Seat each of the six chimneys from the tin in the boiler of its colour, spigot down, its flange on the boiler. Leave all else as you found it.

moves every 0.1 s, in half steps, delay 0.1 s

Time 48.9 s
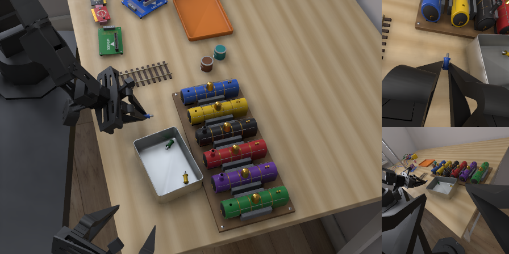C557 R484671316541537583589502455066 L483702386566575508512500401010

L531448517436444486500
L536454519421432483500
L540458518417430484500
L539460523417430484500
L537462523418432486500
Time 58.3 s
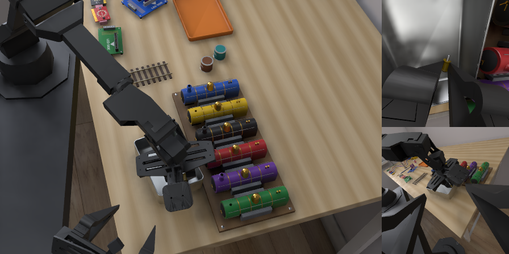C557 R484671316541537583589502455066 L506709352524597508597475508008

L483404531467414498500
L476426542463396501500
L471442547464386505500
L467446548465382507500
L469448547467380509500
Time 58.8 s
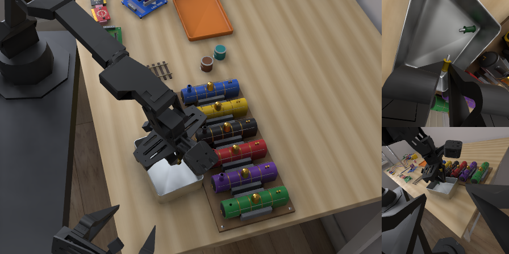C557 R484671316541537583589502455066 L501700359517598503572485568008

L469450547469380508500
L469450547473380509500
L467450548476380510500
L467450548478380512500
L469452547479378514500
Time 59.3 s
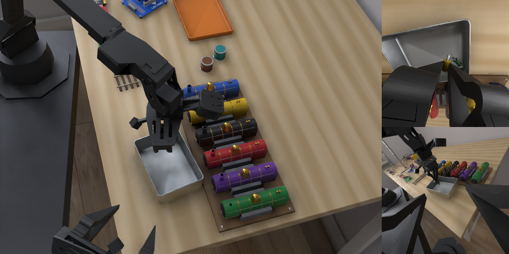C557 R484671316541537583589502455066 L495697368506600498488503599008

L469454547483378515500
L469456547486378516500
L467456548488378518500
L467456548491380519500
L467458548493380520500
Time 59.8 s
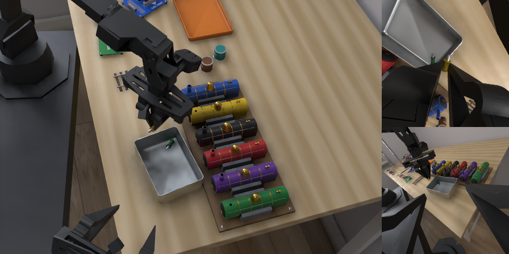C557 R484671316541537583589502455066 L489695376497600493421502562008

L467460546495380520500
L466464544499382521500
L467470542501388520500
L471486539503400520500
L476506533503416518500
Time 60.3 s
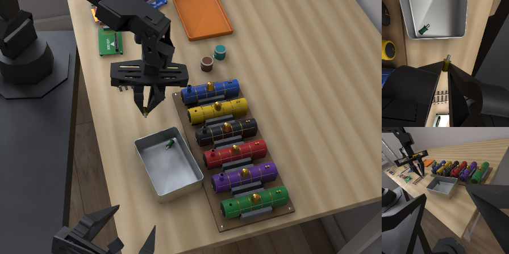C557 R484671316541537583589502455066 L483693385487598488404485478008

L480536526504436515500
L486560518503454512500
L492566510502472506500
L497564505
L499546502500496500500
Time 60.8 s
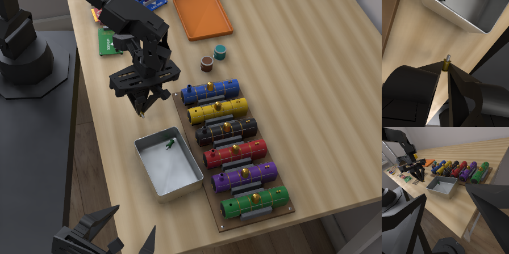C557 R484671316541537583589502455066 L480703389482598487417478449008

L500526500
L502510499498502499500
hold
L502500499
hold
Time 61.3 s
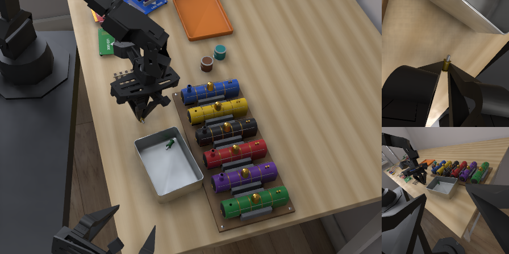C557 R484671316541537583589502455066 L480707389482597487417478450008

L502500499
L502506499
L502512499
L502518499
L502522499
L502518499
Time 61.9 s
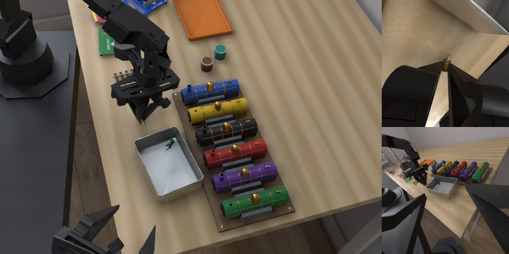C557 R484671316541537583589502455066 L480709389482597486417478450008

L502512499
L502506499
L502502499499498498518
hold
L502504501
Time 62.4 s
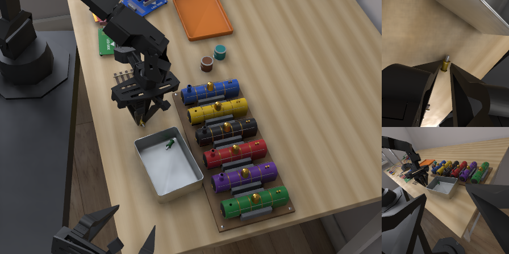C557 R484671316541537583589502455066 L479710388482597486417477449023

hold
L508504506499502496500
L510488506492506486500
L509474504485514473500
L511472503475520459500
L509472502468524448500
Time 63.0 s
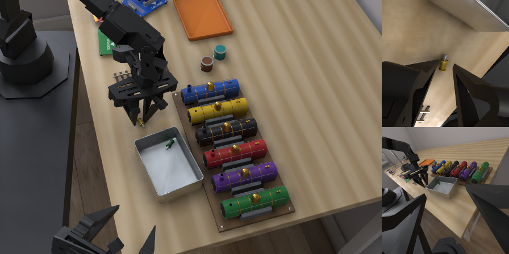C557 R484671316541537583589502455066 L479710389486598483413480454026

L506470498461522440500
L504470499458516434500
L506468500457498437500
L505468505457480445500
L506470507459464461500
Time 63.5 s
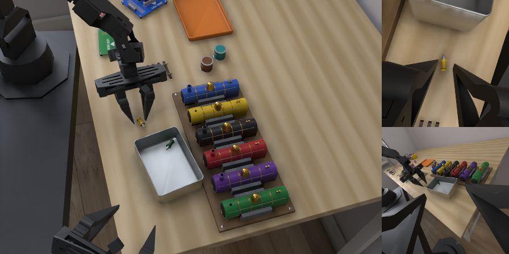C557 R484671316541537583589502455066 L479708388521588457406506467026

L506474507461458477500
L505478505470466489500
L504480501480476495500
hold
hold
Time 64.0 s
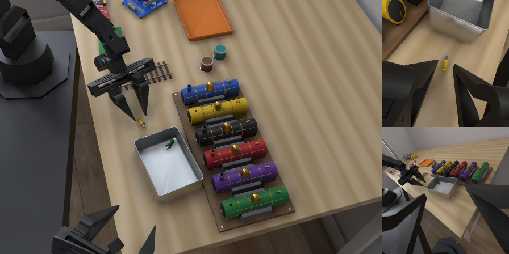C557 R484671316541537583589502455066 L479706389536577448415505448026

hold
L502484499497498495500
hold
hold
hold
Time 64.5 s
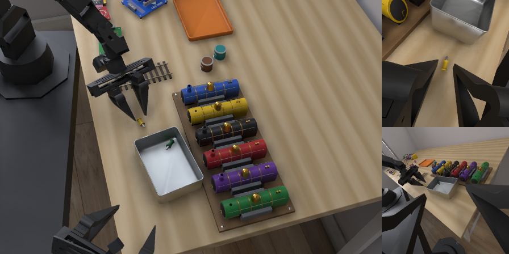C557 R484671316541537583589502455066 L479706389537577448415505447026

L502498501499500498496
L499514502501500502500
L498522501501502502500
L499528502
L501526502500500500500
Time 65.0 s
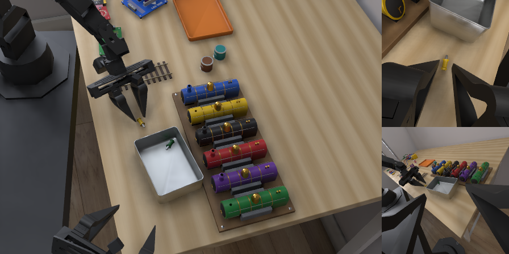C557 R484671316541537583589502455066 L479708389536577447414504449022

L502522501
L502516501
L501512502
L499512502501500502500
L499512502501500502478
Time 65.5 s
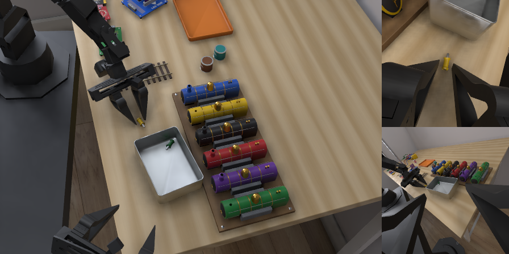C557 R484671316541537583589502455066 L479710388536576446414505449022

hold
hold
hold
L502508506
L507482504501500498500
L515454500500500494500
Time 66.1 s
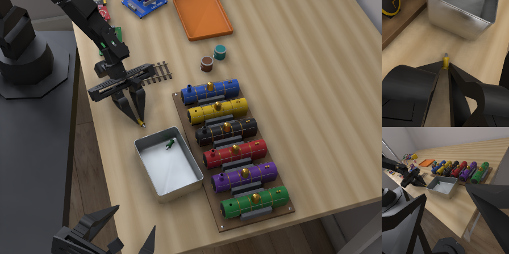C557 R484671316541537583589502455066 L479710388536576446414505449010

L515440500
L514432498
L512442497498500492500
L510456497
hold
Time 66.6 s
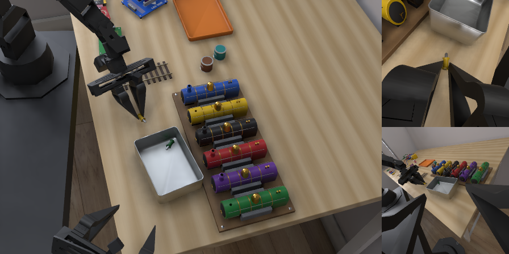C557 R484671316541537583589502455066 L480705388536577447414504449010

hold
hold
L509472496496500493500
L511472495
L515470496501506487500
L522468496509510479500
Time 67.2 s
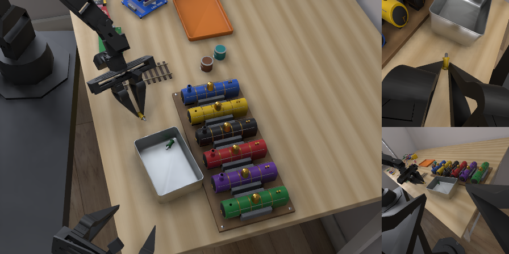C557 R484671316541537583589502455066 L480704389536577447414505449010

L530466496517518469500
L538466496523526461500
L544468495532536455500
L548474496541542452500
L550472493548550446500
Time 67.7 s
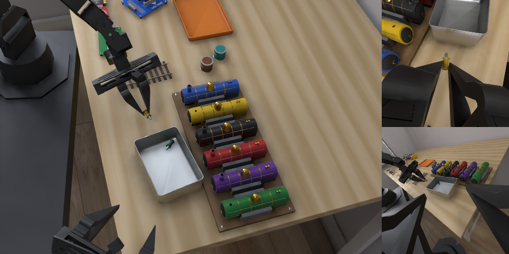C557 R484671316541537583589502455066 L484702389542577453410527465010

L552470493553556443500
L552466493560566439500
L552464493566572437500
L552464493574580437500
L551464491583584437500
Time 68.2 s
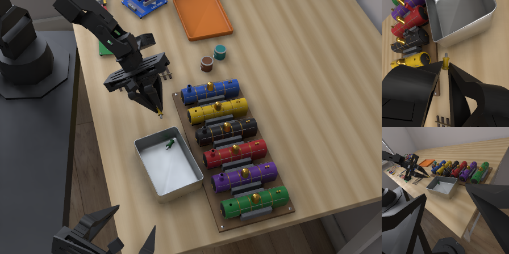C557 R484671316541537583589502455066 L493698389554576465428564527010

L551464491588586440500
L549464491590586441500
L550462493589582446500
L550464493588576450500
L550464493584566457500
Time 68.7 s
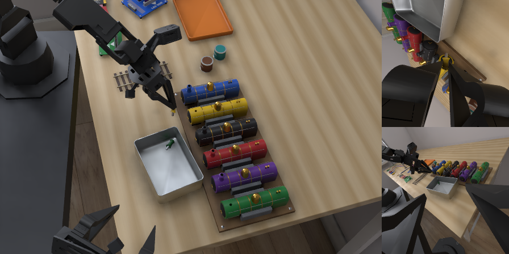C557 R484671316541537583589502455066 L501694389565573476484543589010

L547464492579558463500
L547464492572548467500
L546466494565540471500
L544470495554532476500
L538478494544524480500
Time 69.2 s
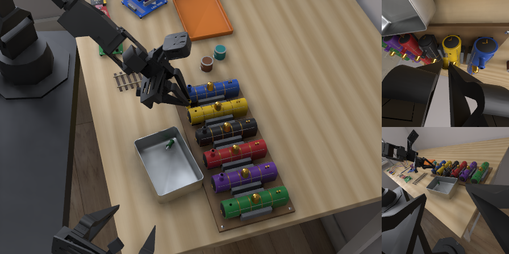C557 R484671316541537583589502455066 L509690388573567488520496598010

L530490494529516486500
L519500495518508491500
L509506496
L503506497501500498500
hold
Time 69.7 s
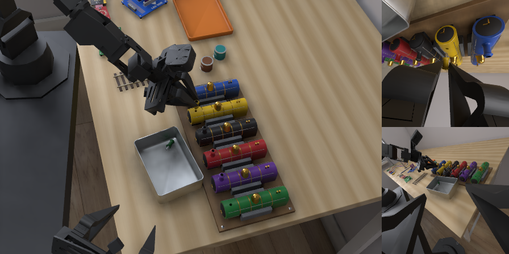C557 R484671316541537583589502455066 L512691388575565492526482595010

hold
hold
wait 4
L500502500
L501508502498500501500
L500514500
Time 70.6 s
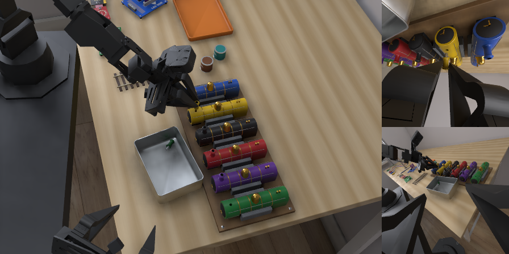C557 R484671316541537583589502455066 L512692388575565492525482595010

L498518501
L498520501
L498520501
L499516498
hold
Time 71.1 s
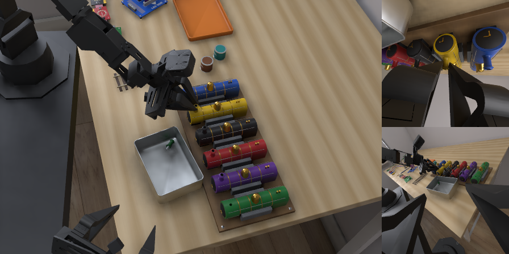C557 R484671316541537583589502455066 L512695389575565492525483595010

hold
hold
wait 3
L499494498498502499500
L499484498497502497516
L499480498
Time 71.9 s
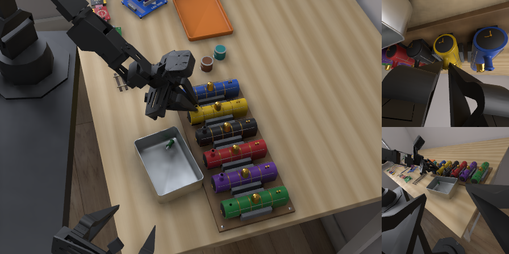C557 R484671316541537583589502455066 L512695388576565492525482595010

L499480498497500497500
hold
L501474498495498495496
L503450495491494496500
L502424493487486497500
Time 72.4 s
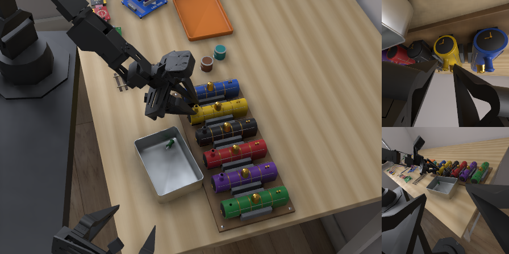C557 R484671316541537583589502455066 L512696388575565492525483595024

L500406485480472501500
L493406481475458507500
L483436474473442515500
L475464469474426519500
L470488463473408522500
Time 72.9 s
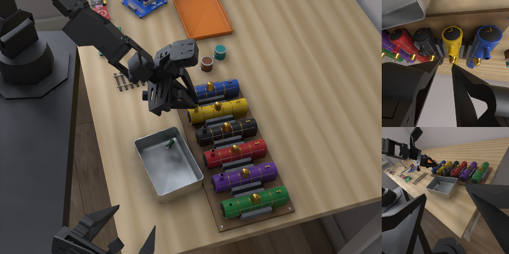C557 R484671316541537583589502455066 L511688387571570501506493600022

L464506458474392519500
L462510456479384514500
L462510456483380506500
L462512456490382501500
L463512460495386495500
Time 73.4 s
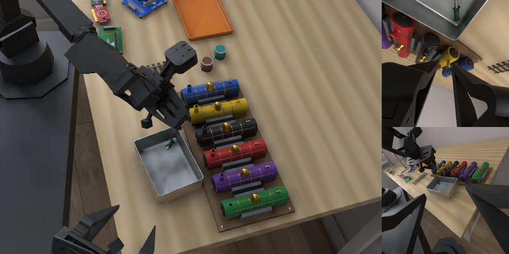C557 R484671316541537583589502455066 L504689381550580533438506578022

L468518463499400490500
L473520470501420489500
L484518477502448491500
L494512485
L500504492
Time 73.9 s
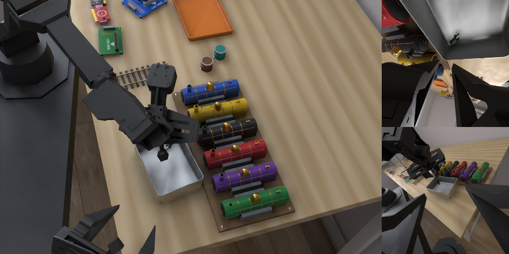C557 R484671316541537583589502455066 L498695375523579557403511523022

hold
hold
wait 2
L501504498498502499500
L501520498499506498500
L504538499499510498500
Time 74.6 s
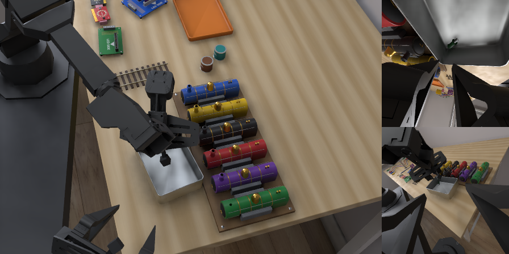C557 R484671316541537583589502455066 L498696374521579558403511520022

L504550499501512496500
L506550498501510496500
L503544497501508498500
L501534498499506498500
L501522498
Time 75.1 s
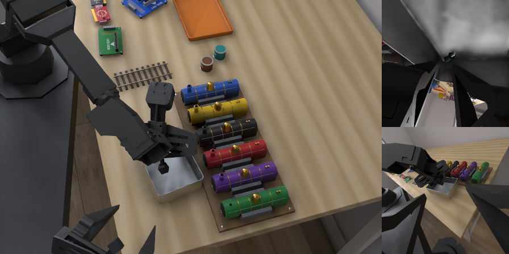C557 R484671316541537583589502455066 L498706374525578557404512526022

L501512498
hold
hold
L501502498499500498478
hold
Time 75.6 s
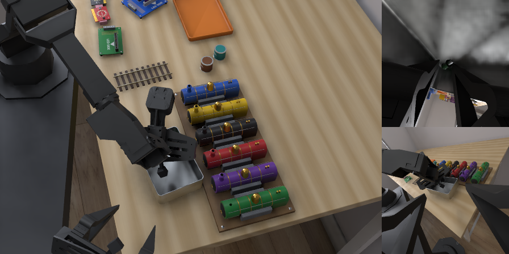C557 R484671316541537583589502455066 L498708374526578556405512528022

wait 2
L501494498
L505456495495502497500
L507412494492502494500
L505376495
L500352494490498492500
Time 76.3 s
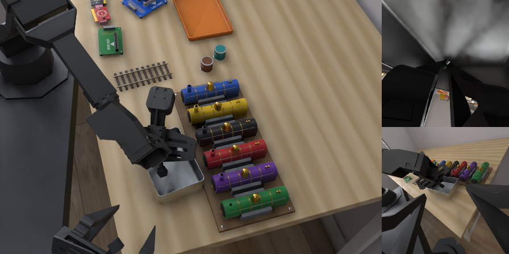C557 R484671316541537583589502455066 L498707374526578557405511528010

L488352495490494492500
L473366493490490494500
L451388488490482494500
L433414482490476492500
L411448478490470492500
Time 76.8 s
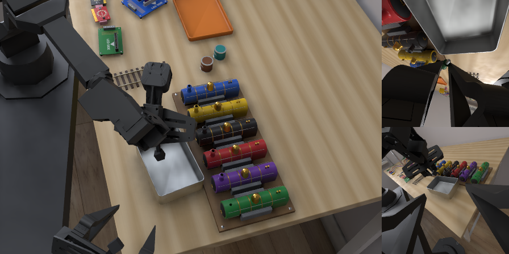C557 R484671316541537583589502455066 L495689373523579557403511524010

L401480476493468496500
L397522477498470499500
L404556480500474500500
L421570483500478500500
L443574488498484501500
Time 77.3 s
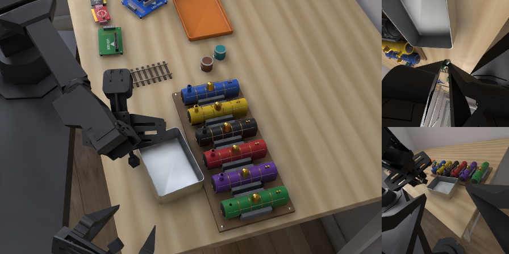C557 R484671316541537583589502455066 L476692369510579561401512501010

L465572493
L482562496
L493542498498500499500
L498524499
hold
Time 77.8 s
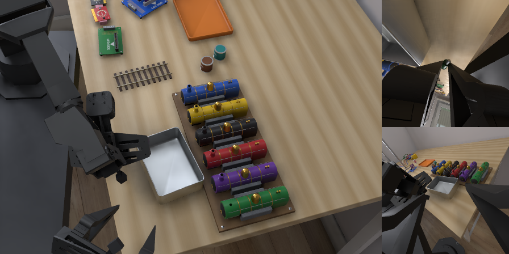C557 R484671316541537583589502455066 L471704368507579561401512496010

L499502498
hold
hold
L499504498
L499510498
L498518499
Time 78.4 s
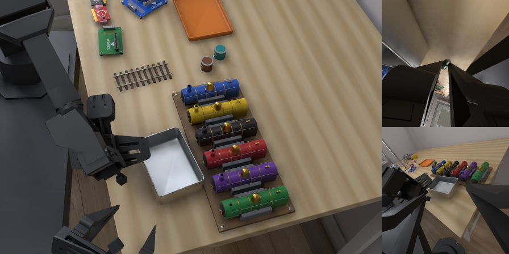C557 R484671316541537583589502455066 L471706368507579560401512496010

L498522499500502500500
L498518499
L499512498
hold
L499504498500500500516
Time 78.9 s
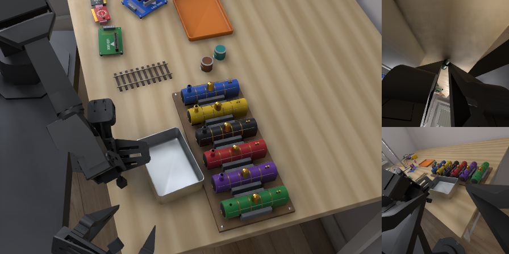C557 R484671316541537583589502455066 L471709368507579561401512496010

hold
hold
hold
L491504496497502503500
L493488496489508505500
L495472495478518510500
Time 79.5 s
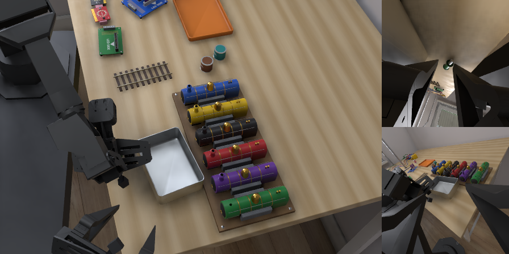C557 R484671316541537583589502455066 L472709368509579561401513497025

L495472497465530517500
L495474497456540520500
L499474498442548517500
L502474499431552514500
L504474499422548508500
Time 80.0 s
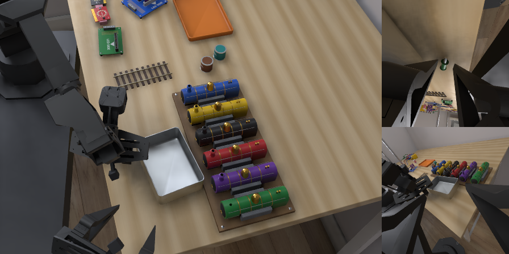C557 R484671316541537583589502455066 L470709368508591540402500520026

L504472499416538501500
L503472497412522496500
L503470497410504495500
L506470498411482499500
L509468502414464504500
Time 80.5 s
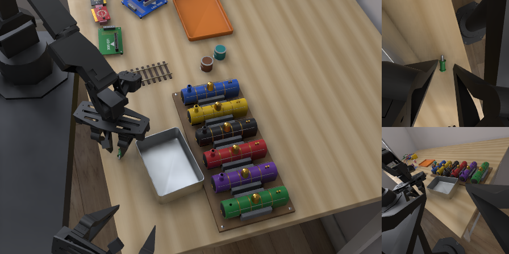C557 R484671316541537583589502455066 L470709368507599485408512538026

L509468504419450513500
L509470504427444521500
L507474504440452522500
L505478503454464520500
L502488501471478514500
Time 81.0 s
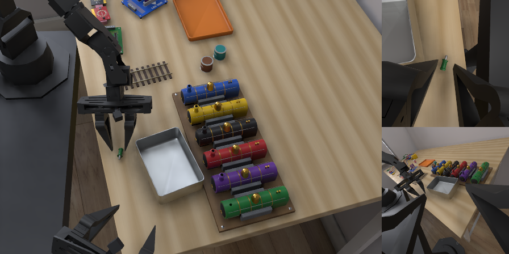C557 R484671316541537583589502455066 L470708368505582443401510504026

L498496501484488510500
hold
hold
L498500501
hold
hold
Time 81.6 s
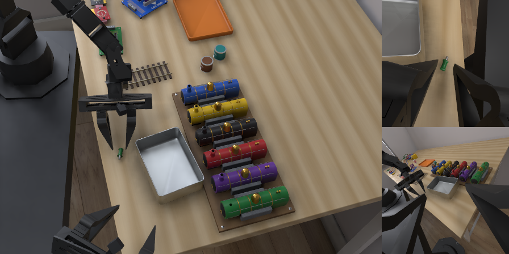C557 R484671316541537583589502455066 L470707368506577437400504497026

L504498499500506500495
L508498498501510498500
L510498497499518498500
L512498497499522498500
L510504497498522499500
L508508498498518501500
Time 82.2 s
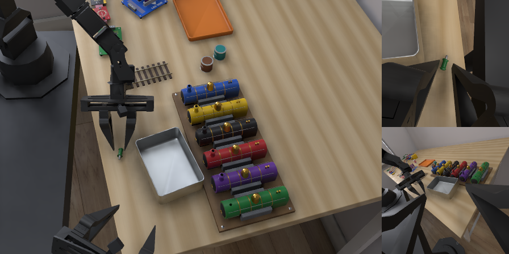C557 R484671316541537583589502455066 L470708369499578437400504506021

L504514501
L502516501498504501500
L504512499
hold
hold
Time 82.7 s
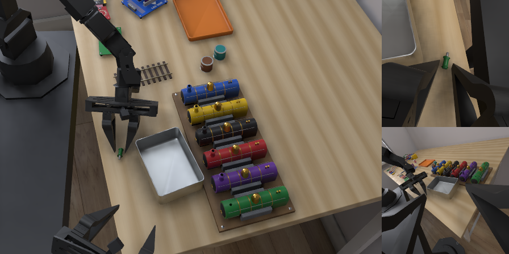C557 R484671316541537583589502455066 L470711369495577437401504512021

L500508500500498500478
hold
hold
hold
L501502502
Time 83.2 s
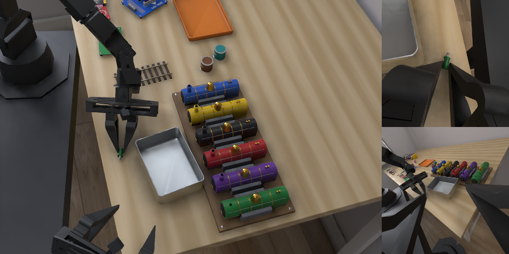C557 R484671316541537583589502455066 L470711369496577436401504511010

L504476501501500496500
L508448500498500494500
L508434498498500492500
L511428495
L511440495
L509454496
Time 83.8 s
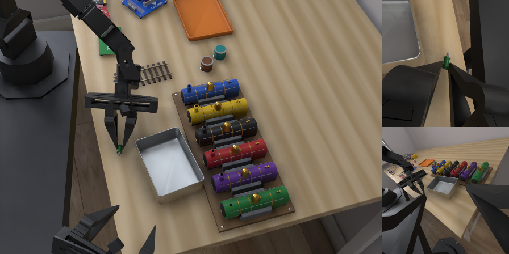C557 R484671316541537583589502455066 L470707369496577437401503511010

hold
hold
hold
hold
L511456495496504491500
L516440492496510485500
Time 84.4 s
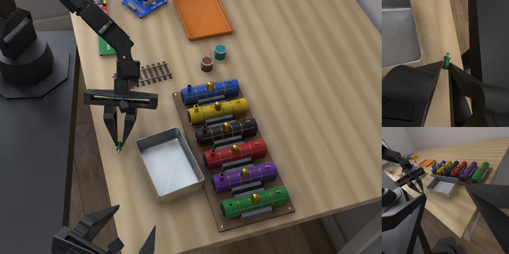C557 R484671316541537583589502455066 L470705369496577437401504511010

L527428485495522474500
L539426475492538463500
L553446465491554451500
L561470457492566444500
L569488455493574440500
